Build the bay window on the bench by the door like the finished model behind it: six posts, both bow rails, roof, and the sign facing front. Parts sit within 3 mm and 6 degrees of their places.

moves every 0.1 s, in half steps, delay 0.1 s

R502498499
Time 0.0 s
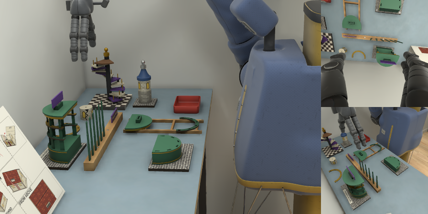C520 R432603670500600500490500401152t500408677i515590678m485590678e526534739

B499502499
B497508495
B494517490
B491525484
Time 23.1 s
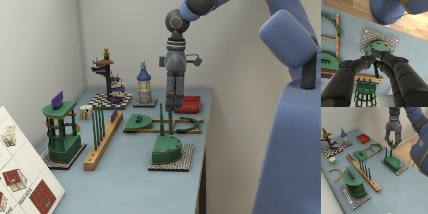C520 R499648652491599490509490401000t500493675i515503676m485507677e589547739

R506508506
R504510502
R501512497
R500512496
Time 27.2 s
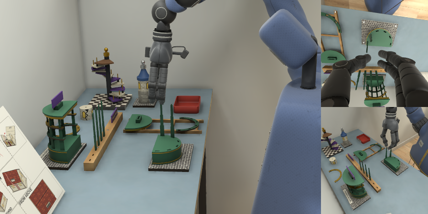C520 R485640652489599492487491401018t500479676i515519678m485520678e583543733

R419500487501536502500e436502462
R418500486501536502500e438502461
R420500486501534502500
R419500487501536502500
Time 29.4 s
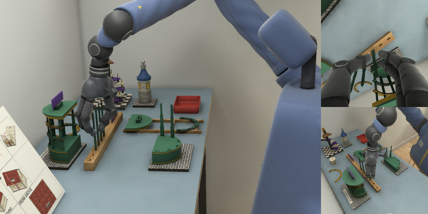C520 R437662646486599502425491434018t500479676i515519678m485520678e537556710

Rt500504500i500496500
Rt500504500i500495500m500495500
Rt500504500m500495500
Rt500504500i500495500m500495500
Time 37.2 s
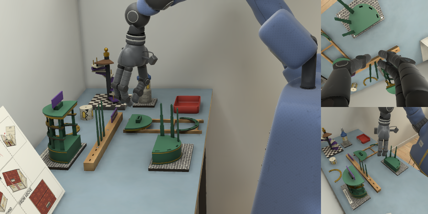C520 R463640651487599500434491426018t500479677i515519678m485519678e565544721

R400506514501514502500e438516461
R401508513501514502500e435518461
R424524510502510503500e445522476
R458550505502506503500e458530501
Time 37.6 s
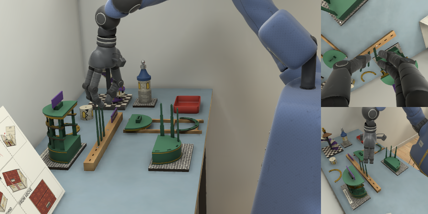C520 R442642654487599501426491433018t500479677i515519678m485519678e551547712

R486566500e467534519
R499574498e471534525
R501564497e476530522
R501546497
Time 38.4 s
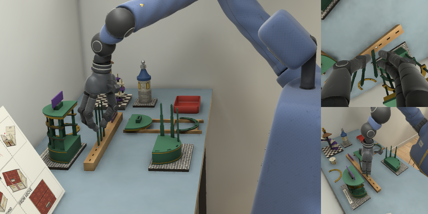C520 R438662655486599502425491434018t500479677i515519678m485519678e541556716

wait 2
Rt500506500i500496500m500495500
hold
Rt500506500i500495500m500495500
Rt500506500i500495500m500495500
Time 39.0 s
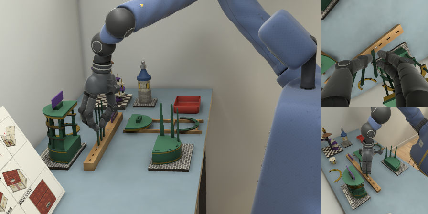C520 R438662655486599502426491434009t500484677i515516678m485516678e541556716

Rt500506500i500496500m500495500
Rt500506500i500495500m500495500
Ri500495500m500495500
Rt500501500i500495500m500499500
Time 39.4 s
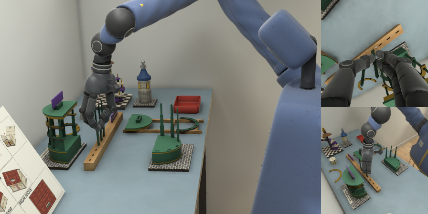C520 R438662655486599502426491434000t500491677i515511678m485511678e541556716

Rt500504498i500498499m500497499
Rt500511494i500494497m500492496
Rt500518491i500490495m500486494
Rt500518491i500489495m500485493
Rt500516492i500490495m500484493
hold
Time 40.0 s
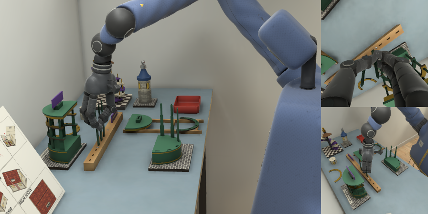C520 R438662655486599502426491434000t500495675i515505676m485509678e541556716

R499486498
R501464497
R500436496
R502412496e525464472
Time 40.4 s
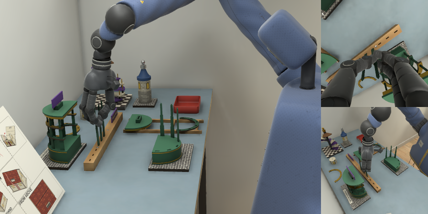C520 R438657655486599502426491434000t500495675i515505676m485509678e542555715

R521416492500504500500e534462476
R555438479500508500500e543470497
R583464471500512500500e545478514
R597484467500514500500t500513494i500492497m500485493e543486523
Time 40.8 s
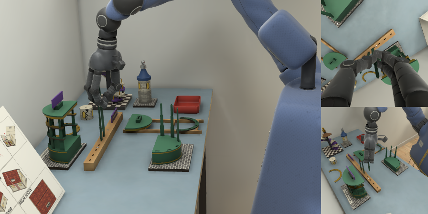C520 R446642652486599502423490437000t500495675i515505676m485509678e550547712

R600496463501514497500t500515493i500491496m500484492e539490525
R604502463501514497500e537494524
R604500463499516498500m500483492e537494524
R604500463499516498500e537494524
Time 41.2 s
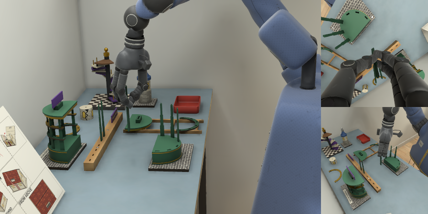C520 R468641645486599504417490446000t500495675i515505676m485509678e560544717

R602500464499514498500e533494519
R604500463500514496500e532494517
R595504466500514496500e526496515
R579512471499512498500e516500514
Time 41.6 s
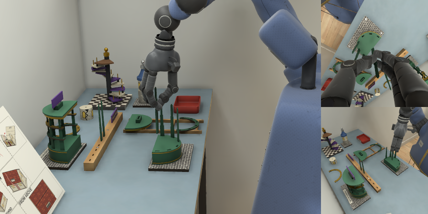C520 R488641639486599506412490454000t500495675i515505676m485509678e569542721

R555522479499508498500e504506514
R527530487
R510526494t500512494i500492496m500484492
R501512497t500507497i500496498m500488495
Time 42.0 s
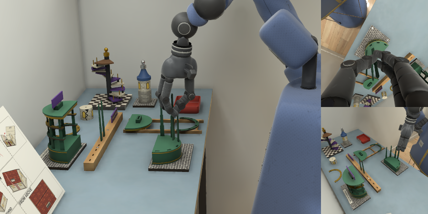C520 R500646635487599506409490460000t500495675i515505676m485509678e571542723

Rt500504498i500498499m500490495
Rm500490496
Rt500505498
Rt500506498
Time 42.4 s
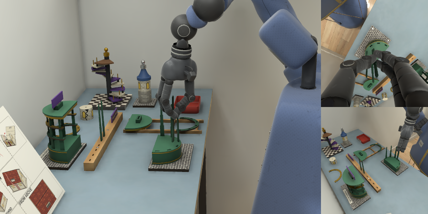C520 R500647635487599506409490460000t500494676i515506676m485509678e570543723

hold
hold
R506500494499504498500
R510504494498506497500
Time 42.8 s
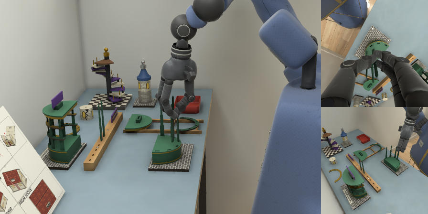C520 R500647635487599506409491460000t500494676i515506676m485509678e569543723

R510506494498504497500
R510508494498504497500
R506510494
R502512496
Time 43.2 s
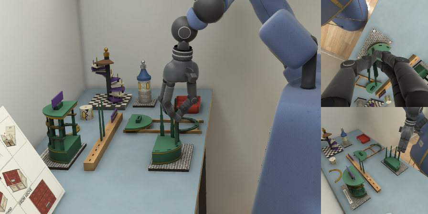C520 R503649634490599505407492464000t500494676i515506676m485509678e568544724

R501512497
R501510497
R501506497
hold
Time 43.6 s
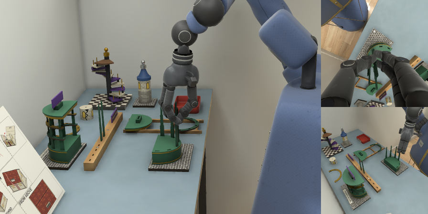C520 R503652634490599505407492464000t500494676i515506676m485509678e566546725

hold
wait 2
R501516497
R501532497e485512507
R501536497
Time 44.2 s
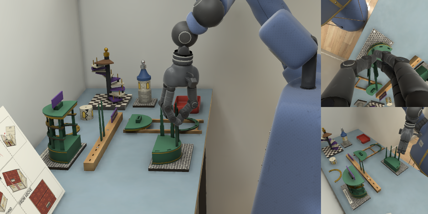C520 R503653634490599504407492464000t500494676i515506676m485509678e565546725

R501528497500502500500
R502516499
R502504499
hold
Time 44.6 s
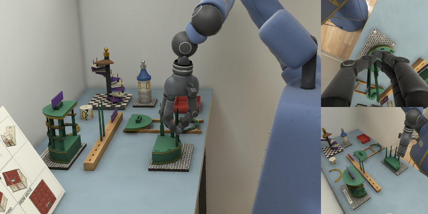C520 R503660634490599505407493465000t500494676i515506676m485509678e562549726

hold
hold
Rt500502499i500499500m500494498
Rt500499500i500499500m500499500
Rt500498500i500501500m500501500
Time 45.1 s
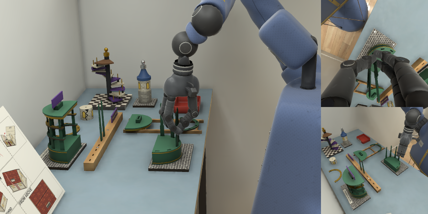C520 R503660634490599504407492465000t500494676i515506677m485509678e562549726

Rt500497500i500503500m500503500
Rt500497500i500505500m500504500
Rt500490500i500509500m500508499
Rt500488500i500510501m500510499
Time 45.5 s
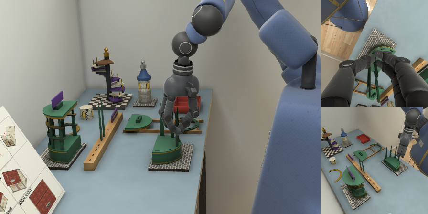C520 R503660634490599504407492465000t500491676i515509677m485512679e562549726

Rm500506499
Rm500502500
hold
R501486497i500502500
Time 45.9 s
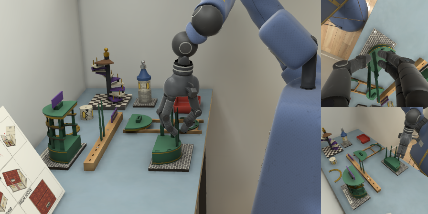C520 R503660634490599504407492465017t500479676i515518678m485520678e562549726

R501466497
R501442497e534480498
R501420497e547470492
R493418500500494500500e543474489
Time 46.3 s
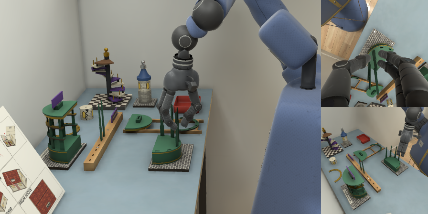C520 R503653634490599504407492465018t500479676i515520678m485520678e566546725

R477436508499482498500e527484495
R462462515500472496500e510496501
R455486519500466496500e497504502
R455498519501464497500e490508504
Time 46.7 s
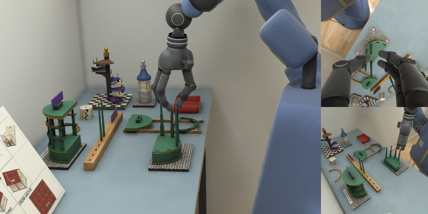C520 R498639636491600502412493454018t500479676i515520678m485520678e572542724

R453500520499464498500e488506503
R453500520499464498500e488504500
R455500519499464498500
R455502519501464497500
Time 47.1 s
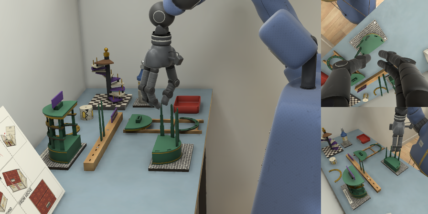C520 R488639641494600499427495431018t500479676i515520678m485520678e570543724

R453500520500464496500
R452500518498464497500
R455500519499466498500e486498485
R456500521499466498500e486494478
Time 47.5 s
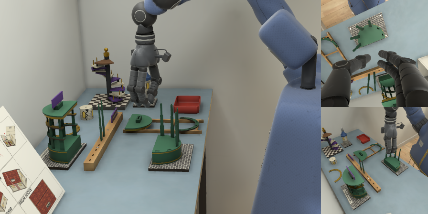C520 R478640645498600496449496414018t500479676i515520678m485520678e565544722

R455500519501464497500
R453500520501464497500
R454500517499464498500
R455498519499464498500
